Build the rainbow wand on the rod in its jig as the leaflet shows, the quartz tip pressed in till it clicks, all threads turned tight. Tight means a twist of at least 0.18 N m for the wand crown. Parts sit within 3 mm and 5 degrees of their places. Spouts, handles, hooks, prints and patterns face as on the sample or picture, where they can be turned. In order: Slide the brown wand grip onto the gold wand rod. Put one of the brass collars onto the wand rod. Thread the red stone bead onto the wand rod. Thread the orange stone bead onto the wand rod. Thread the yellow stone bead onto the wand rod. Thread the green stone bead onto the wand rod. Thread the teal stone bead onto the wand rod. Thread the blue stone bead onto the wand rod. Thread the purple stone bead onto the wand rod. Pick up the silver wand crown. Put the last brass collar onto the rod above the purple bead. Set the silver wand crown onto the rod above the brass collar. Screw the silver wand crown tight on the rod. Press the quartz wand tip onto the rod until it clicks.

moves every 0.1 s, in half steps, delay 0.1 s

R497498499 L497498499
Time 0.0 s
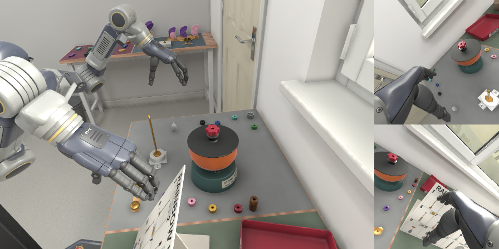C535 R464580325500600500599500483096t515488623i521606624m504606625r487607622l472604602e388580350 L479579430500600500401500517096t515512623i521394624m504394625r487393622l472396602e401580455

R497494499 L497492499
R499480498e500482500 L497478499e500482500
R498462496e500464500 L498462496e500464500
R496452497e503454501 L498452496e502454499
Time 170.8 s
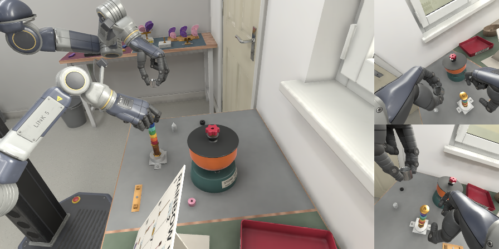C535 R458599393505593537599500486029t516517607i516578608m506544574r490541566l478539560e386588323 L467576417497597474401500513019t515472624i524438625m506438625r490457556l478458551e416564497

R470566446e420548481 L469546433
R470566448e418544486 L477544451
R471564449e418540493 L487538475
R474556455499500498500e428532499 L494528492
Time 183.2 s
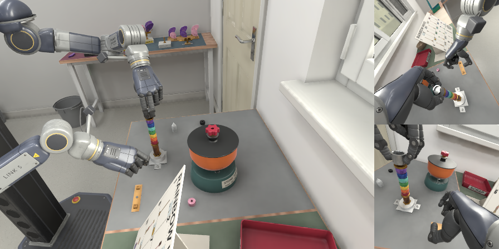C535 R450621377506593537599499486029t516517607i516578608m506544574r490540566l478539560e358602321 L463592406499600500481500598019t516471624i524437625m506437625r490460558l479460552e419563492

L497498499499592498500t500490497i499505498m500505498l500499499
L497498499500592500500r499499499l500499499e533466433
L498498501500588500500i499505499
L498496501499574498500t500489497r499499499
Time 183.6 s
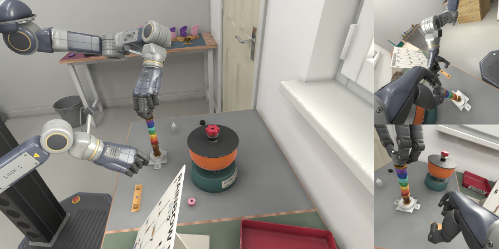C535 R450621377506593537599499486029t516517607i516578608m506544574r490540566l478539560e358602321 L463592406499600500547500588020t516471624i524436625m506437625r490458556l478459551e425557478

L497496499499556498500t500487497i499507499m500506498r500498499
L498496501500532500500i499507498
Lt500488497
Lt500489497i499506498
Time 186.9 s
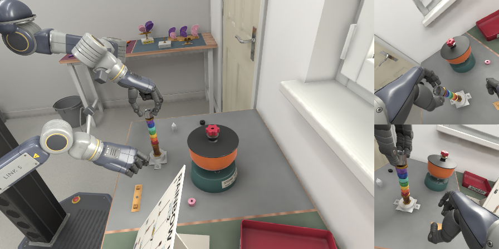C535 R450621377506593537599499486029t516517607i516578608m506544574r490540566l478539560e359602321 L462591405501600500402501480030t515475625i524430626m506430625r490460566l479461559e425561475

L498500501500502500500t500495500i499506500m500504500
L498500501500504500500
L498500501500506500500t500495500i500505500m500504500
L498498501500510500500t500499499i500502499e499494512
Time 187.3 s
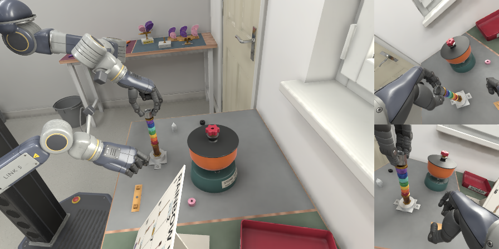C535 R450621376506593537599499486029t516517607i516578608m506544574r490540566l478539560e359602321 L462591405501600500402501482023t515472625i523434626m506434625r490460566l479461560e425561476

L498498501500524500500t501489497i499507498m500504499r500500498l500499499e496494522
L498498501498540501500t501480494i499511497m500508497r500500497l501500497
L496500502498558501500t502477492i498512496m500509496
L496498502500576500500i498513496m500509496r500500497l501499497e477506564
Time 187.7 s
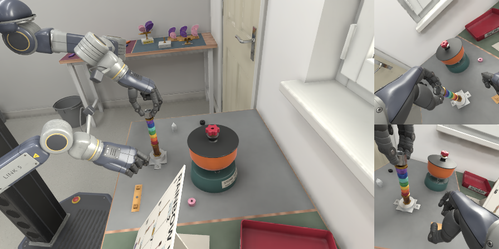C535 R450621376506593537599499486029t516517607i516578608m506544574r490540566l478539560e358602321 L463591405500600500400500505019t516470624i524436626m506436625r490460564l479461558e422561484

L498498501500588500500t501480493i498512496r500500497l501500497
L498498501500592500500t500482494m500508497r500500497
L498498501498592501500t500483495i499511497m500507498r500500497l500500498
L498498501498590501500r500500497l500500498
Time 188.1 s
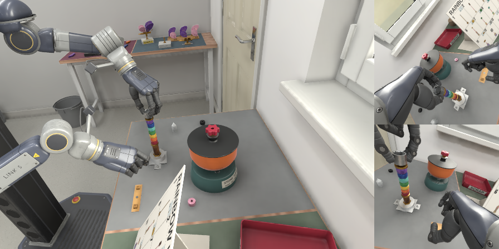C535 R450621377506593537599499486029t516517607i516578608m506544574r490540566l478539560e358602321 L462591406500600501424500565019t516470624i524436625m506436624r490460561l479461555e418563494

L498498501499590498500t500484495i498510497m499506498l500500498e502498499
L498498501499592498500t500485496r500499498l500499498
L498498501500592500500t500486496i498509498m500505498
L497498499500592500500t500487496r499499499
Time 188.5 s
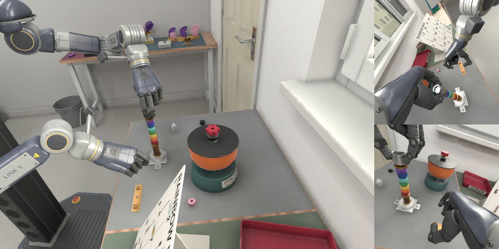C535 R450621377506593537599499486029t516517607i516578608m506544574r490540566l478539560e359602321 L463591406500600500482500598019t516470624i524436625m506436625r491460558l479460552e419562491

L497498499500594500500r499499499l500499499
L497498499500592500500i499508497e532464427
L497498499499580498500t500488497m500504499r500499499l500499499
L498498501499564498500i499507498r500499499
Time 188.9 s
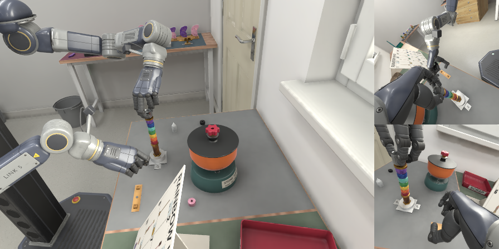C535 R450621377506593537599499486029t516517607i516578608m506544574r490540566l478539560e358602321 L463591406500600500549500587019t516470624i524436626m506436625r490459557l478459551e426556477

L498496501500542500500
Lt500487496r500498499
hold
Lt500489497
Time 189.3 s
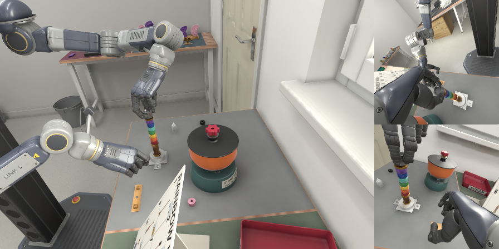C535 R450621376506593537599499486029t516517607i516578608m506544574r490540566l478539560e358602321 L463591405499600500569501572020t516470624i524436626m506435625r490457556l478458551e427554471

Lt500490497
L496498502500494500500t500495499i499504499m500502499
L496498502500482500500t500501500i500499500m500499500
L498498501500462500500t500501500i500498500m500498500
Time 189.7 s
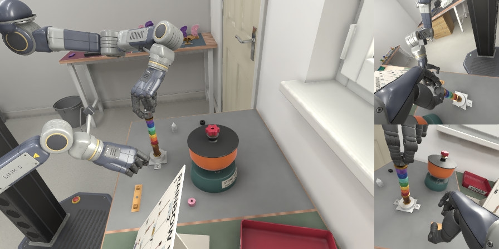C535 R450621376506593537599499486029t516517607i516578608m506544574r490540566l478539560e358602321 L463591406499600500566501575021t516471624i524436626m506435625r490457556l478458551e427555473

L498500501500442500500t500502500i500497500m500497500e481522559
L496500502502422499500t501503500i500496500m500496500
L496500502500408500500
L496498502499402498500t500502500i500497500m500499500r500501501l500500501e466524569
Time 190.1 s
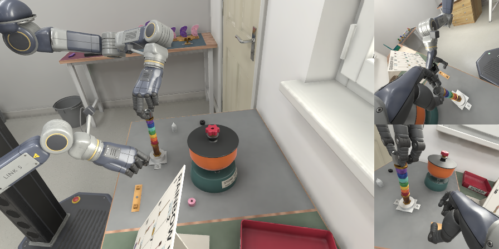C535 R450621377506593537599499486029t516517607i516578608m506544574r490540566l478539560e358602321 L463591406500600501523499597027t516474624i524432626m506431625r490457556l478458551e422561487

L496498500500402500500r500501502l500501504
L496498497498404501500i500500499r500502506l500501503e480512531
L496498497498404501500r500501504l501502506
L497500499500404500500r500503504l500501503
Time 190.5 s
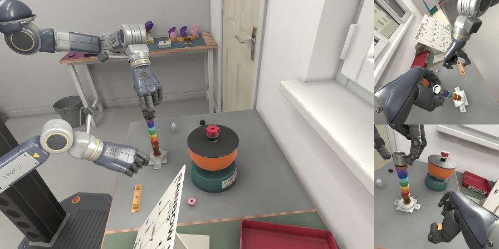C535 R450621377506593537599499486029t516517607i516578608m506544574r490540566l478539560e358602321 L462591406500600500452500588030t516475624i524430625m506431625r490459560l478459554e417563495

L497500499500404500500r500502504l500500503
L499498498500402500500l500500502
L500498500502400499500e532486436
L500498500502404499500r500499502
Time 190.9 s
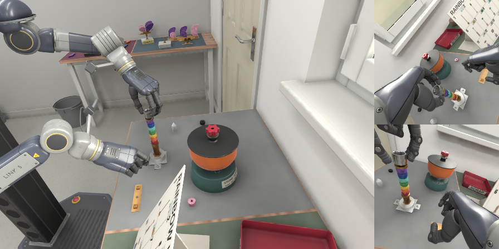C535 R450621377506593537599499486029t516517607i516578608m506544574r490540566l478539560e358602321 L462591405500600500406500533029t516475624i524430625m506431625r490461564l478460558e421561487

L500498500502420499500l501500501
L497498499500442500500e516492444
L498498501500470500500
hold
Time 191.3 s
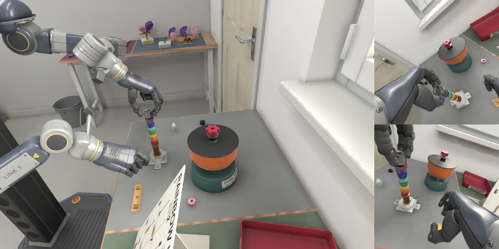C535 R450621376506593537599499486029t516517607i516578608m506544574r490540566l478539560e358602321 L462591405501600499402501481029t516475624i524430625m506431625r490460566l479460559e425560476

hold
hold
hold
hold
L497500499
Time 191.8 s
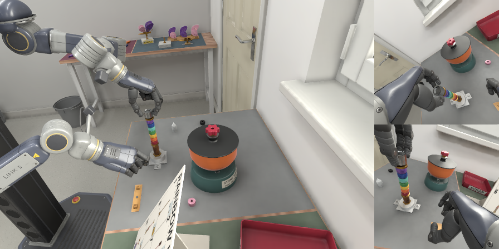C535 R450621377506593537599499486029t516517607i516578608m506544574r490540566l478539560e358602321 L463591405500600500402500480029t516475624i524430625m506431625r490460566l479460559e425560476

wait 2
L498500501500502500500t499498500i499501500m500502500
L498500501500504500500t499495500i499504500m500505500
L496500502500508500500
L496498502500516500500t500496500i500504500m500505500
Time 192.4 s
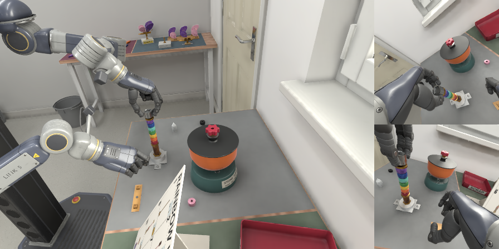C535 R450621376506593537599499486029t516517607i516578608m506544574r490540566l478539560e358602321 L462592405500600500401500483023t515472625i523433625m506434625r490460566l479460559e425560476

L498498501500530500500t500501500i500504500m500500499
L498500501500546500500t500495499i500501500m500503499
L498500501500566500500t501484495i499505498m500507497r500500498l500500498e481504559
L496498502500582500500t502476492i499507497m499511496r500500497
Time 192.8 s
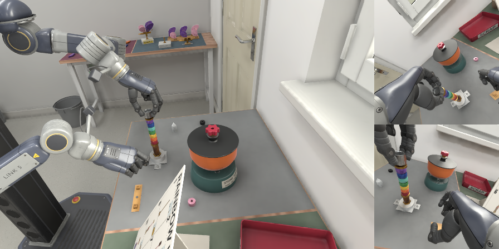C535 R450621376506593537599499486029t516517607i516578608m506544574r490540566l478539560e358602321 L462592405500600500402500518021t516471624i523435625m506435625r490460565l479460559e422561485

L497498504500590500500i499509497l500500497
L499498503498592501500t500480493m500512496r500500497e476506549
L501496502498592501500r500500497l501499498
L500496500497590499500t499481494l501499498
